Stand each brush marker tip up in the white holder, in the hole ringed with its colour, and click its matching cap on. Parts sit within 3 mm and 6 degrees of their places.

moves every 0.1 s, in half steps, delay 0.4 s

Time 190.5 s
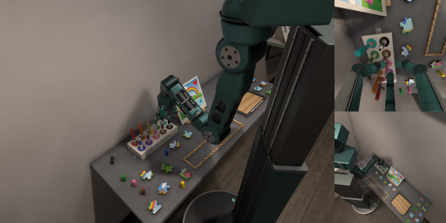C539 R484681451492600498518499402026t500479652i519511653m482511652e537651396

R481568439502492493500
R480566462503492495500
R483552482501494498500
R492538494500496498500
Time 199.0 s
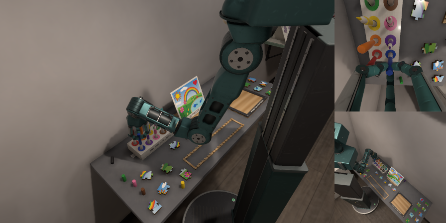C539 R450686430495600499528501404011t500485651i511506651m488507652e519648397

Rt500498500i502501500
Ri502501500m498501500
Rt500499501i503502501m498501501
Rt500498501i503502501m498501501
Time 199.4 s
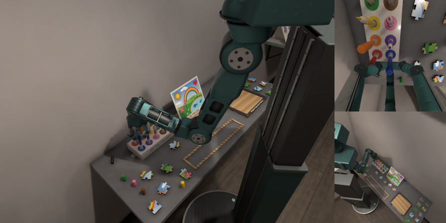C539 R450686430495600499528501404016t500483651i513507651m486508652e519648397

R500494498i503502501
R500486498
R500476500m499501500
R500470500
R500478500
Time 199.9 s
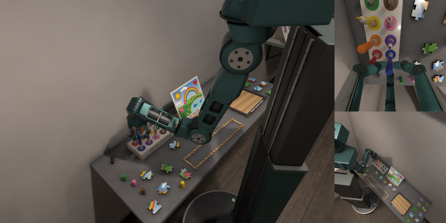C539 R450686430495600499528501404022t500480652i516509652m483510652e519648397

R500490500
hold
hold
R505490495
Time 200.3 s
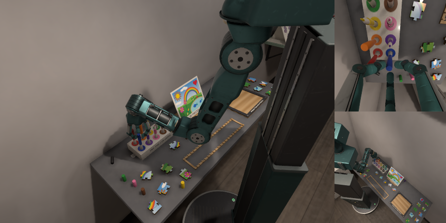C539 R450681430495600499528501404024t500480652i518510652m482510652e518647397

R512482489
R528482472
R545490456
R563502437
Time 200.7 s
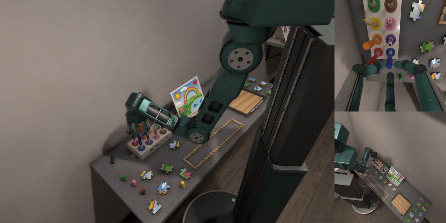C539 R450681430495600499528501404025t500480652i518510652m482510652e518647397

R572514426500500498500
R578524423
R576528425499500496500
R576532425
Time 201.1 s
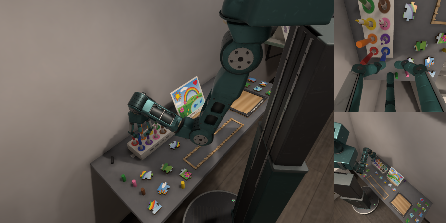C539 R457678423495600500528501404025t500480652i518510652m482510652e525649394

R574536426499500496500
R574540426
R572542426499500496500
R570546427
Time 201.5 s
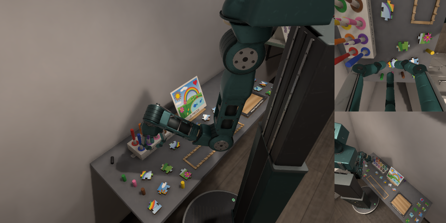C539 R473682407496600500528501404025t500480652i518510652m482510652e543651391

R565552432499500496500
R554554445
R541552459497502497500
R523546476
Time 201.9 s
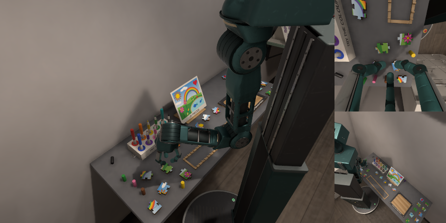C539 R488691392498600501528501404025t500480652i518510652m482510652e556650396

R510536489
R503520495
R500506498
hold
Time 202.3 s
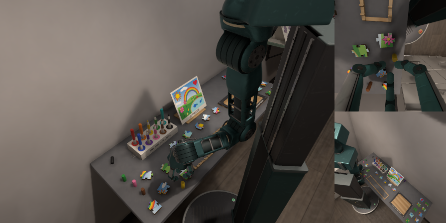C539 R499701381499600501527501404025t500480652i518510652m482510652e559649402

hold
hold
R502508500500498498500
R502516500
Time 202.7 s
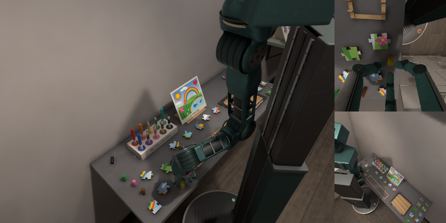C539 R500705381499600500527500404025t500480652i518510652m482510652e559649402

R502526500
R500528500
R500526500
R500522500
hold
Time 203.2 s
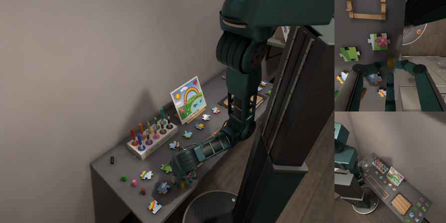C539 R500707381500600500528500404025t500480652i518510652m482510652e559649402

R500504500
hold
Rt500504500i496498500m504498500
hold
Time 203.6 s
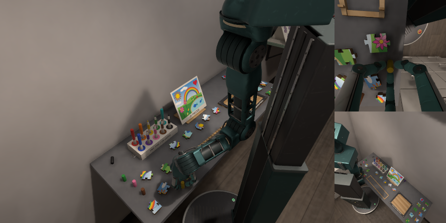C539 R500713381500600500528499404025t500480652i518510652m482510652e559649402

Rm504498500
Rt500504500i496498500m504497500
Ri496498500m504498500
Rt500504500i496498500m504497500
Rt500502499i497498498m503498498
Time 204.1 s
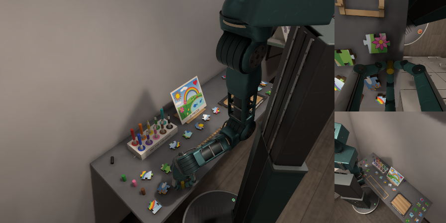C539 R500713381500600500528499404018t500483652i515509652m485509652e559649402

Rt500508496i489494493m511494493
Rt500514492i482490488m518490488
Rt500516491i480488487m519489487
Rt500515492i481489488m518490489
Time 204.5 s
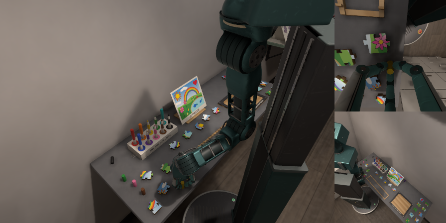C539 R500712381500600500528499404014t500485653i513508653m487507653e559649402

hold
hold
R500488500
R497472503
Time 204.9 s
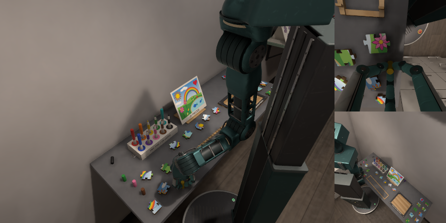C539 R500713381500600500528499404011t500486652i512507652m489506651e559649402

R490458517
R482448535502500500500
R471444557
R460444572502500500500
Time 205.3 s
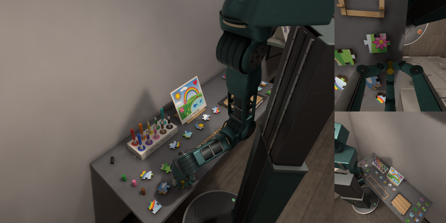C539 R500710381500600500528499404011t500486652i512507652m489506651e559649402

R454446582
R452448586
R450450589
R451452591i481488488m517490490
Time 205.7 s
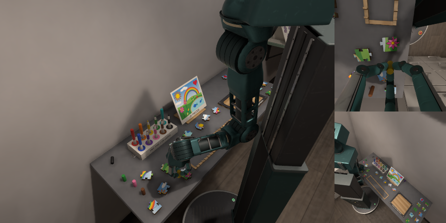C539 R494699391501600500528500404011t500486652i512507652m489506651e560649397

R451456591504500499500
R451458591i481488488
R451460591i481488488
R449460591502500501500i481488488
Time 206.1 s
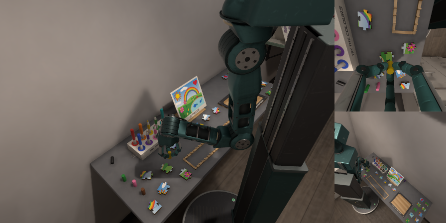C539 R484688410501600500528500404011t500486652i512507652m489506651e551651390

R449462593i481487488
R449466593i482487488
R449470593504500499500i482487488
R451476591i482487488
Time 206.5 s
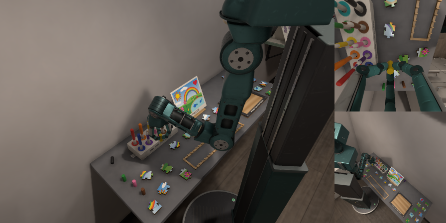C539 R474680429501600501528500404011t500486652i512507652m489506652e535651393

R457486583i482487488
R463500567i482487488
R477516541502500501500i482487488
R492522516i482487488
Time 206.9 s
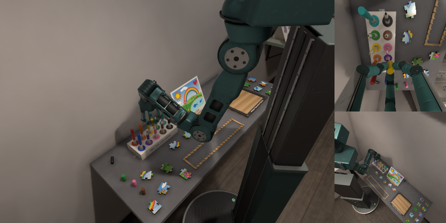C539 R463673448502600502528501404011t500486652i512507652m489506652e519647403

R499516502i482487488
R500506498i482487488
Ri482487488
Ri482487488
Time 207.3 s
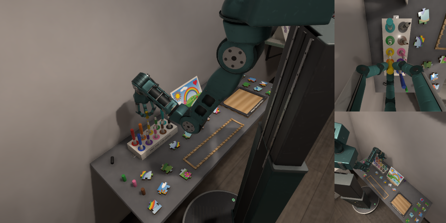C539 R458676458502600503528502404011t500486652i512507652m489506652e514644408

R500500500i482487488m516490490
Ri482487488
Ri482486488
Ri482486488
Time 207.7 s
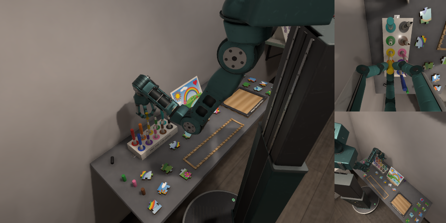C539 R458676458501600503528503404011t500486652i512507652m489506652e514645408

R500502500t501518490i479485485m520488487
R500508500498500500500t501522487i474482480m525485482
R500516500496500501500t501523486i473481478m525485481
R500522498i473481478m525485481
R500524498i473481478
R502524500t501523486i473481478
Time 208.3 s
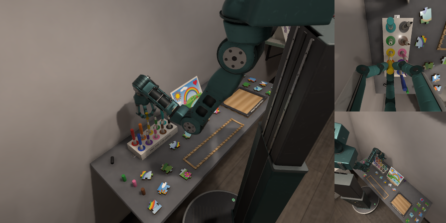C539 R458677458501600503528503404010t500486652i512507652m489506652e515645408

R502522500t501523486i473481478
R500524500t501523486i473481478
R500524500t501523486i473481478
R500522500t501523486i473481478
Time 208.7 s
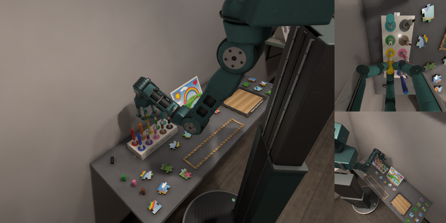C539 R458681458501600501528501404010t500486651i512507652m490506651e516645407

R500518500t501523486i473481478
R500512500t501523486i474481478
Rt501522486i474481478
R500504498t501522486i474481479m524485482
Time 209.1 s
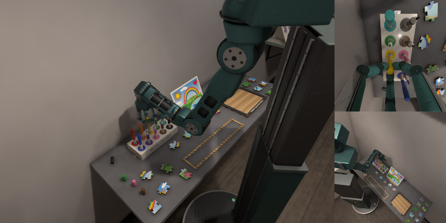C539 R458686458501600501528501404010t500486651i512507652m490506651e517646407

R500496500t501522486i474481479
R500492500t501522486i474481479
R500490500t501523486i474480479
Rt501523486i474480479
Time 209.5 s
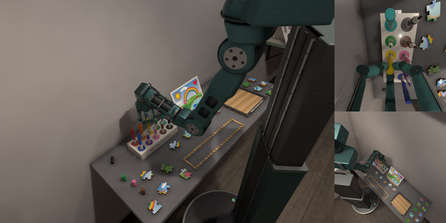C539 R458687458500600502528502404010t500486651i512507651m490506651e517646407

Rt501523486i474480479m524485482
Rt501523486i474480478
Rt501523486i474480478
Rt501523486i474480478
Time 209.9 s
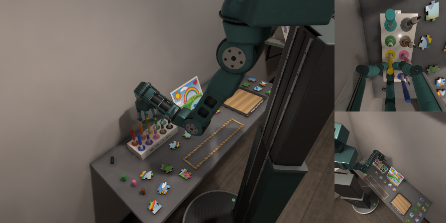C539 R458685458501600501528501404010t500486651i512507651m490506651e517646407

Rt501523486i474480478
Rt501523486i474480478
Rt501523486i474480478
Rt501523486i474480478
